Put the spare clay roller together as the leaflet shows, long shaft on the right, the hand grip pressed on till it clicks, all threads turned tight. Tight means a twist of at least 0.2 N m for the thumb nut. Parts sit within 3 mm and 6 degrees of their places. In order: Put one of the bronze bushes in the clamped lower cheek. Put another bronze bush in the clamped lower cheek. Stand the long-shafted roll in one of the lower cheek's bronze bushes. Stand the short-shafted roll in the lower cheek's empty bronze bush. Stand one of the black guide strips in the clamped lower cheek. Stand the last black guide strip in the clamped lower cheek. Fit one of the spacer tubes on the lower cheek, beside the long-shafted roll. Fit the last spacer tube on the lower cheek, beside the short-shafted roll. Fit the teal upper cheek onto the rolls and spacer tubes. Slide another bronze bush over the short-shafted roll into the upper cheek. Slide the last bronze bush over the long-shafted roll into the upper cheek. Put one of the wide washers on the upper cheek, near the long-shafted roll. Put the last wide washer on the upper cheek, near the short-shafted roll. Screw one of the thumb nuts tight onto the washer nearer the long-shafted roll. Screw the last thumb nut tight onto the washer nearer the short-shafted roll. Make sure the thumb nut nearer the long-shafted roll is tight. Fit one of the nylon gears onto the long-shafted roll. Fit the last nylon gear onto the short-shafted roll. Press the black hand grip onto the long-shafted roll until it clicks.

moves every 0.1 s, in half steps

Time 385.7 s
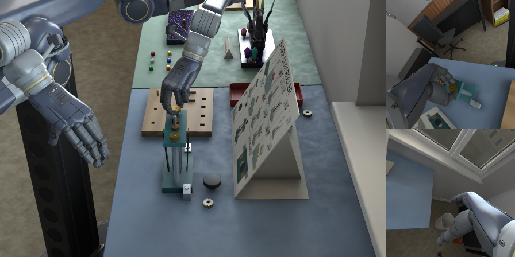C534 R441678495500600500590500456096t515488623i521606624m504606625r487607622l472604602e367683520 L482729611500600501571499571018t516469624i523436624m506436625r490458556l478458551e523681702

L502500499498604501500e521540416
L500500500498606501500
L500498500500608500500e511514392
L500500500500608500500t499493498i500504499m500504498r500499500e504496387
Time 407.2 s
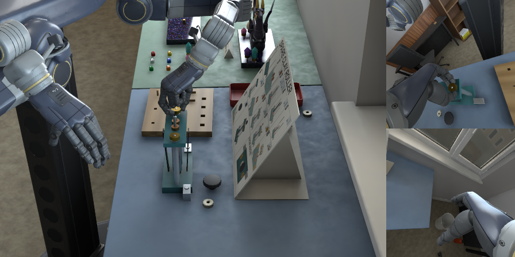C534 R441678495500600500590500456096t515488623i521606624m504606625r487607622l472604602e367683520 L483730610499600500593501537017t514468623i524436625m506436625r490460563l479461556e526691691

L499498503500520500500l501500498
L499498503500534500500r500500497l500500498e505494466
L498498504499540498500
L498498504499540498500r500499497l500500498
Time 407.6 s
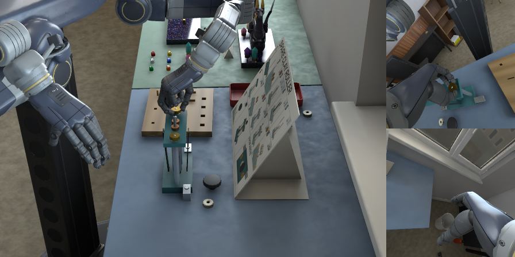C534 R441678495500600500590500456096t515488623i521606624m504606625r487607622l472604602e367683520 L483730610500600500599500517016t517468623i525437625m505437625r490460559l479461554e526690685

L498498504500540500500
L499498506500538500500
L499498506500524500500t499465483m500516492r499499499l500499499
hold
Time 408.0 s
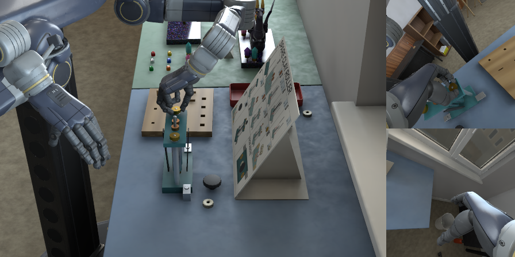C534 R441678495500600500590500456096t515488623i521606624m504606625r487607622l472604602e367683520 L482730610499600500600501492015t521468623i525437625m504440624r490459557l479460552e527691677

hold
Lt496466483m502514493r500499499l500499499
hold
hold
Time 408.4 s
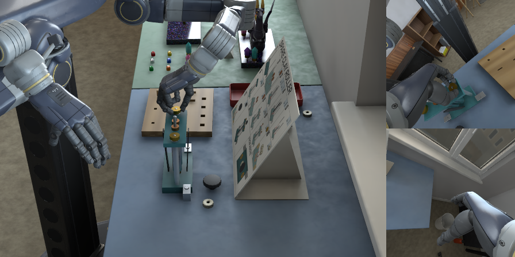C534 R441678495500600500590500456096t515488623i521606624m504606625r487607622l472604602e367683520 L482730610499600500600501491015t521467623i526437625m505439625r490458556l478459551e527691677

L499500503
Lt495466483r500499500l500499500
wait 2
L499500503
Lt493466483
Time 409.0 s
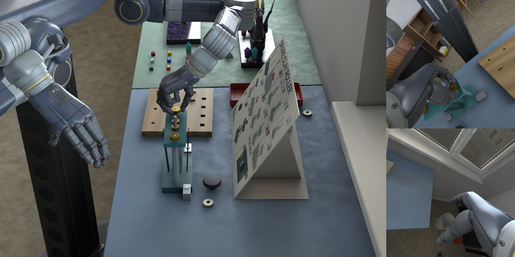C534 R441678495500600500590500456096t515488623i521606624m504606625r487607622l472604602e367683520 L482730610499600500600501492015t520468623i526437625m506439625r490457556l478458551e526691677

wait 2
Lt498469486i495519493m500513494
Lt496485495i498509497m500506497
Lt500501500i501500500m500499500
Lt499502500i501499500m500498500
Lt499503500i500498500m500497500
